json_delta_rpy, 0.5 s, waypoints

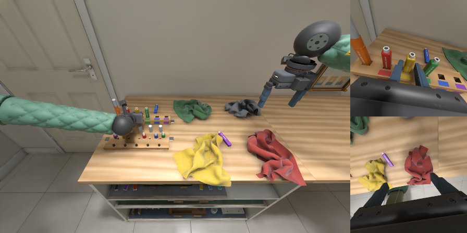R 536 -400 260, 0 0 -100, 0 -100 0, 110. L 730 199 72, 91 -3 -42, -3 -100 0, 30. Base. Camera 145 -4 532, 77 -2 -64, -3 -100 0

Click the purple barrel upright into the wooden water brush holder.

{"right": {"position": {"x": -0.4, "y": 0.5, "z": 0.2}}, "left": {"position": {"x": -16.7, "y": -13.5, "z": 53.9}, "rotation": {"roll": 0.0, "pitch": 9.0, "yaw": 1.9}, "grip": 0.28}}
